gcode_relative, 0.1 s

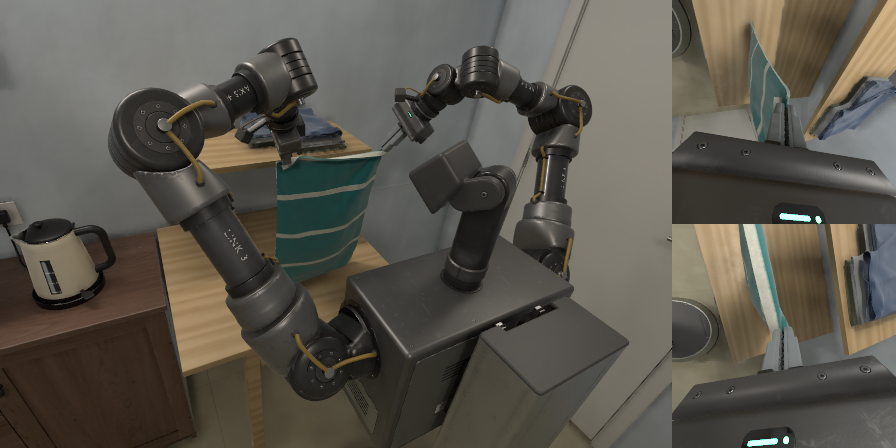R 493 -134 1287, 43 38 -82, 89 0 47, 3. L 491 148 1288, 46 -24 -86, 88 0 47, 3. Base. Camera -255 422 1623, 73 -41 -54, -45 -89 7

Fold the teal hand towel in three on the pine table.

T1 G91 G1 X-3.6 Y-0.1 Z5.4 A-0.2 B-1.0 C0.5 S0.0
T2 G91 G1 X-3.6 Y0.0 Z6.2 A0.1 B-0.5 C0.3 S0.0
